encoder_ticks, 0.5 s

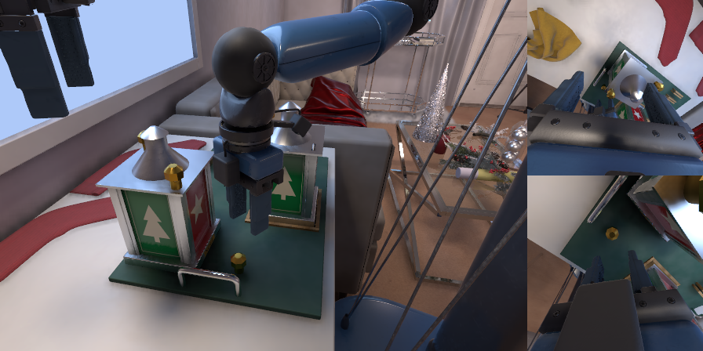R joints -35 14 73 0 -86 -4, 443 39 890, 1 1 -100, 63 -78 0, 42. L joints -14 37 73 1 -108 -155, 630 73 1097, 3 -2 -100, 18 -98 3, 94. Torso joints 845. Base. Camera 439 402 1179, -5 -86 -51, -100 6 0
1648,2210,2876,2047,1067,2005,42,1886,2472,2882,2057,815,282,94,845,0,0,2048

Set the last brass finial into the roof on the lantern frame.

1651,2245,2739,2048,1163,1895,42,1886,2472,2882,2058,815,282,94,845,0,0,2048
